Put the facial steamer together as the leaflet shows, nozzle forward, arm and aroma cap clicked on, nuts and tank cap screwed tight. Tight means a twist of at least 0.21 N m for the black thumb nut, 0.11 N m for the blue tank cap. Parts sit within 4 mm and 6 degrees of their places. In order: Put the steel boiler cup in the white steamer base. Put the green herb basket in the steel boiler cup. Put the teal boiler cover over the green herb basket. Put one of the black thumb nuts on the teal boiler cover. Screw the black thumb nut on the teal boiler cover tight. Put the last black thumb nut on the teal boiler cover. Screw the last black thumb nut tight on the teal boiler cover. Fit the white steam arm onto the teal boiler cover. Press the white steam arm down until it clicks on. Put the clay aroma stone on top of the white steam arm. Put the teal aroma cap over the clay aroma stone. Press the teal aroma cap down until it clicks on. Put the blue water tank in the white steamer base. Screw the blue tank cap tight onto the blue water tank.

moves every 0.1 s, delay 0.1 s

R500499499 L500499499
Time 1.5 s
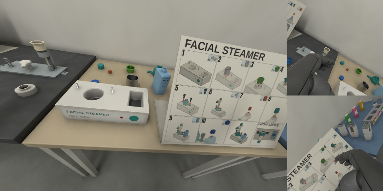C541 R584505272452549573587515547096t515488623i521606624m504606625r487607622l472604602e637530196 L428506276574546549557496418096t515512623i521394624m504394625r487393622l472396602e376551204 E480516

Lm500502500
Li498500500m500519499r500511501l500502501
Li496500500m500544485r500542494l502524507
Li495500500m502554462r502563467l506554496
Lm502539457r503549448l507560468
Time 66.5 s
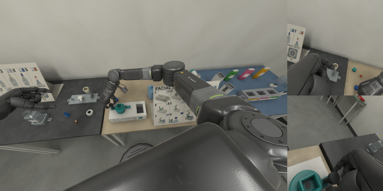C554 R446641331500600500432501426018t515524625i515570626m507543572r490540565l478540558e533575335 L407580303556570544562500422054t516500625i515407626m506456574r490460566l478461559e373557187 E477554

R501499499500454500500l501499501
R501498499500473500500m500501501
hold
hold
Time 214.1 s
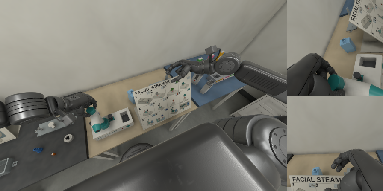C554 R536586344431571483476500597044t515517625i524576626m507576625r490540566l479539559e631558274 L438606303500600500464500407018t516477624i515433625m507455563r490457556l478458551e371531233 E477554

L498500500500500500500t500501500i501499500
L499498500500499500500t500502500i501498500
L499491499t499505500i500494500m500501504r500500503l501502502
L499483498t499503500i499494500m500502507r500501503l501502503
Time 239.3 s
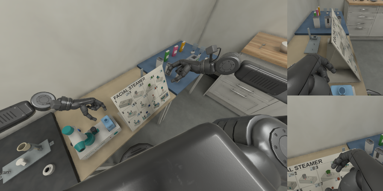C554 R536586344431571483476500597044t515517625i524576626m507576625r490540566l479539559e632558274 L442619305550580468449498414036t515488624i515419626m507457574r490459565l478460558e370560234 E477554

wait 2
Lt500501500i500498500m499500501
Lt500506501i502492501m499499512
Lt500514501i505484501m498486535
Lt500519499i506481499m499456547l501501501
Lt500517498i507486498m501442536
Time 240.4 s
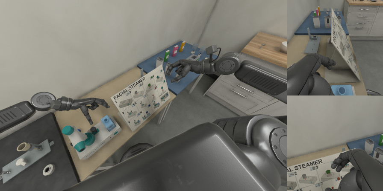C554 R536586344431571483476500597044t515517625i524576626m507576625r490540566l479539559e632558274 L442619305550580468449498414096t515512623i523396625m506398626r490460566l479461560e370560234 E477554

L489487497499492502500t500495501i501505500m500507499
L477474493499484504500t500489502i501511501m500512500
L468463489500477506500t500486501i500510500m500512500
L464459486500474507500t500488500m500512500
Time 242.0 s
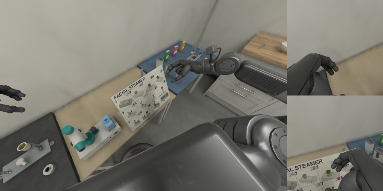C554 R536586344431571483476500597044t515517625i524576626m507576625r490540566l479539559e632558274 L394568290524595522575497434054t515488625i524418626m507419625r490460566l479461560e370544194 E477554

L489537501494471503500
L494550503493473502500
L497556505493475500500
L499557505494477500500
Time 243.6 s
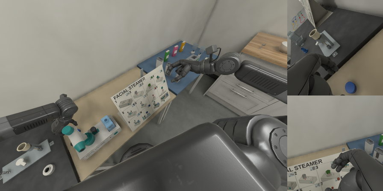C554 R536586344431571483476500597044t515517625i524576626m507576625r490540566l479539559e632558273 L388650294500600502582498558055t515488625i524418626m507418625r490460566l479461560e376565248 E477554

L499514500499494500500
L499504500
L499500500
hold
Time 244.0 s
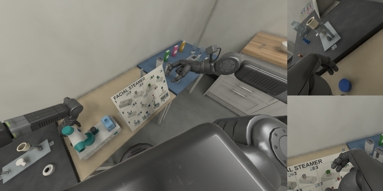C554 R536586344431571483476500597044t515517625i524576626m507576625r490540566l479539559e632558273 L388659294500600499575500567055t515488625i524418626m507418625r490460566l479461560e379571252 E477554

hold
L499510500t500495500i500504500m500505500e503502504
L499520499
L499524499t500495500i500505500m500505500
L498520499t500496500i500505500m500505500
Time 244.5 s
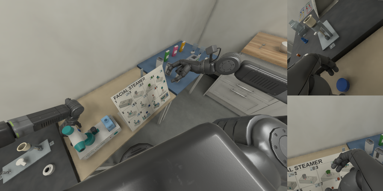C554 R536586344431571483476500597044t515517625i524576626m507576625r490540566l479539559e631558273 L388664294500600499575500566047t515484625i524421626m507423625r490460566l479461560e381573253 E477554

L499511500t500496500i500506500
Lt500496500i500506500m500505500
Lt500496500i500506500m500504501
Lt500496500i500506500m500505501
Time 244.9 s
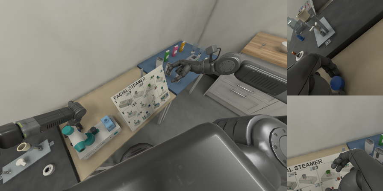C554 R536586344431571483476500597044t515517625i524576626m507576625r490540566l479539559e632558273 L388668294500600499575500566036t515480625i524429626m506428625r490460566l479461560e382575254 E477554

Lt500495500i500506500m500505500
Lt500495500i500506500m500506500
Lt499500500i500507500m500502500
Lt500495499i500503499m500503499r500500499
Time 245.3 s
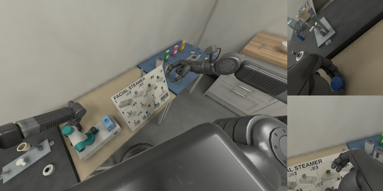C554 R536586344431571483476500597044t515517625i524576626m507576625r490540566l479539559e632558273 L387668294500600499575500566028t515477625i524434626m507433626r490460566l479461560e382575254 E477554

Lt501487497i499504498m500505497r500500497l500499498
Lt502481496i499505498m499507497l501500497
Lt502483496i499506498r500500497l501499497
Lt501483496i499508498m500508498r499500497l501499497
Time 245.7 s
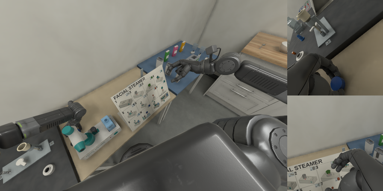C554 R536586344431571483476500597044t515517625i524576626m507576625r490540566l479539559e632558273 L387668294500600499575500566026t515475625i524436626m506434625r491460564l479461558e382575254 E477554

Lm500508497
L499491499i499509498m500509497r500500497l500500498
L500475500500501500500t501483495i498509497l500500498
L502459501500504500500t501482495r500499497l500500498
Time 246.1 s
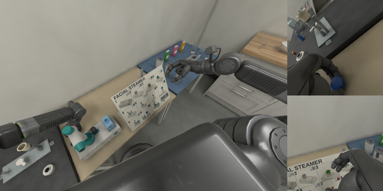C554 R536586344431571483476500597044t515517625i524576626m507576625r490540566l479539559e632558273 L387667294500600499575500566025t515475625i524436626m506434626r490460561l479460555e381575253 E477554

L506449501500509500500r500499497l500499498e488470493
L508444501500513500500l500499498e488467492
L508443500500514500500e490467492
L509443500499515500500r499499499l500499499
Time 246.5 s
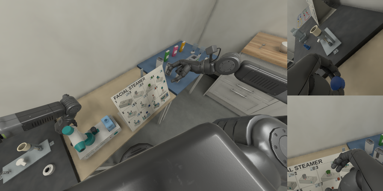C554 R536586344431571483476500597044t515517625i524576626m507576625r490540566l479539559e632558274 L390648295500600500582500558025t515475624i523436625m506434626r490459557l478459552e377564250 E477554

L509444501499515500500
L514446502500517500500
L520448503500521499500r500499499e499472498
L528455503500526499500e503466503
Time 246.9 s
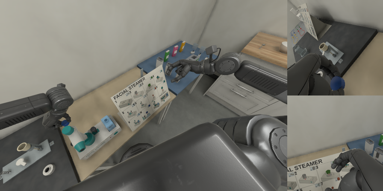C554 R536586344431571483476500597044t515517625i524576626m507576625r490540566l479539559e632558274 L394625295500600500592500538025t515475624i523436625m506434626r490458557l478458551e374552247 E477554

L535465504499529500500e507468510
L541477504499530500500
L544488505500531500500
L544495505500531500500
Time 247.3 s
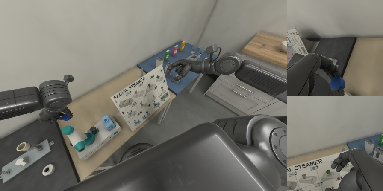C554 R536585344431571483476500597044t515517625i524576626m507576625r490540566l479539559e631558274 L408609297500600499600500500025t515475624i523436625m506434626r490457556l478458551e376540250 E477554

L545498505500531499500
L544502505500531499500e513496521
L541506504500531499500e513498519
L535512504500531500500e509501515
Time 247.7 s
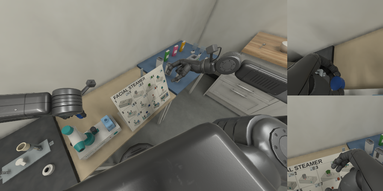C554 R536586344431571483476500597044t515517625i524576626m507576625r490540566l479539559e631558274 L426608299499600499590500457025t515475624i523436625m506434626r490457556l478458551e381539258 E477554

L529520503500531499500e506511509
L523526502500530499500e500520503
L519532501500529499500e498522501
L513532501501522500500
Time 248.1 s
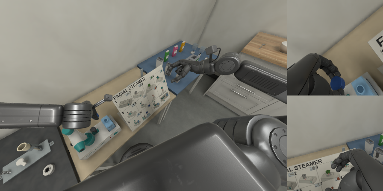C554 R536586344431571483476500597044t515517625i524576626m507576625r490540566l479539559e631558273 L439616301499600499563500422025t515475624i523436625m506434626r490457556l478458551e383543263 E477554

L507529501501512500500
L502520500500504499500
L499510500500501499500
hold
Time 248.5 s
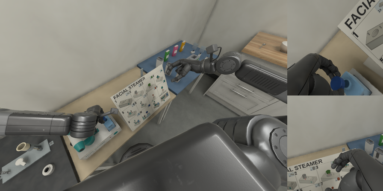C554 R536585344431571483476500597044t515517625i524576626m507576625r490540566l479539559e631558273 L444627301499600499545500411025t515475624i523436625m506434626r490457556l478458551e383549264 E477554

hold
hold
L502501500501500501500
L506502502501500502500
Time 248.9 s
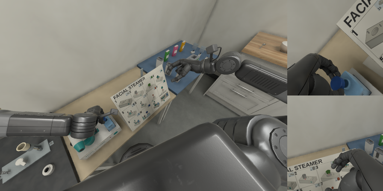C554 R536585344431571483476500597044t515517625i524576626m507576625r490540566l479539559e631558274 L444628301499600500545500411025t515475624i523436625m506434626r490457556l478458551e383550263 E477554

L507503502501500503500
L505503502501500502500
L502505501501500501500
L500508500
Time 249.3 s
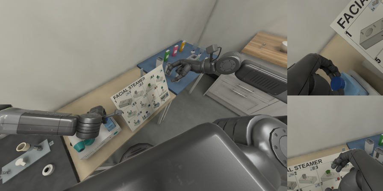C554 R536585344431571483476500597044t515517625i524576626m507576625r490540566l479539559e631558273 L446629302496600501545503411025t515475624i523436625m506434626r490457556l478458551e386552267 E477554

L498508499
L498507500e503502502
hold
L500501500
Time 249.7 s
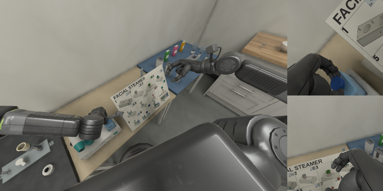C554 R536585344431571483476500597044t515517625i524576626m507576625r490540566l479539559e631558274 L446632302496600502545503411025t515475624i523436625m506434626r490457556l478458551e387554268 E477554

hold
hold
hold
Le498507497
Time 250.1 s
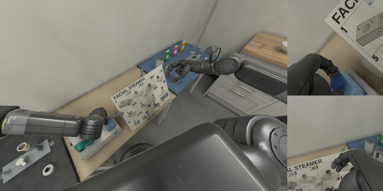C554 R536586344431571483476500597044t515517625i524576626m507576625r490540566l479539559e631558274 L446633302496600502545503411025t515475624i523436625m506434626r490457556l478458551e387554268 E477554

Le494521490
Le491532484
Le492535482
Le495535482
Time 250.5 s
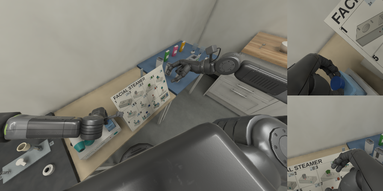C554 R536586344431571483476500597044t515517625i524576626m507576625r490540566l479539559e631558274 L446633302496600501545503411025t515475624i523436625m506434626r490457556l478458551e385561265 E477554

Le497534482
Le499534482
Le501529484
hold
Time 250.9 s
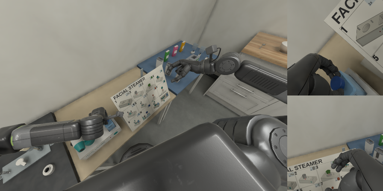C554 R536586344431571483476500597044t515517625i524576626m507576625r490540566l479539559e631558274 L446633302496600501545503411025t515475624i523436625m506434626r490457556l478458551e384575257 E477554

hold
hold
L499500500500508500500
L499500500500519500500
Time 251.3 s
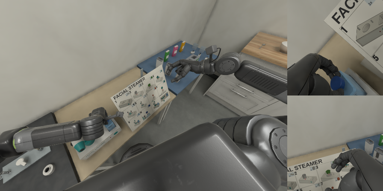C554 R536586344431571483476500597044t515517625i524576626m507576625r490540566l479539559e631558274 L446633302496600502544503410025t515475624i523436625m506434626r490457556l478458551e384579255 E477554

L499500499500535500500
L499500499500549500500
L500500498500556500500e474463465
L500500498500556499500
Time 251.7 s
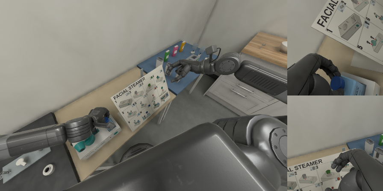C554 R536586344431571483476500597044t515517625i524576626m507576625r490540566l479539559e631558274 L446633302496600503492502400025t515474624i523436625m506434626r490457556l478458551e376571246 E477554

L500500499500551499500e490457492
L500500500500546499500
L500500500500538499500
L499500500500529499500e510461521
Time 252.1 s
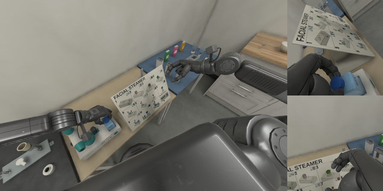C554 R536586344431571483476500597044t515517625i524576626m507576625r490540566l479539559e632558274 L447633302499600504430502429025t515475624i523436625m506434626r490457556l478458551e372554242 E477554

L499500501500523499500e508478515
L499500501501521500500e503499506
L500500500501521500500e499517499
L499500500500527500500e496536493
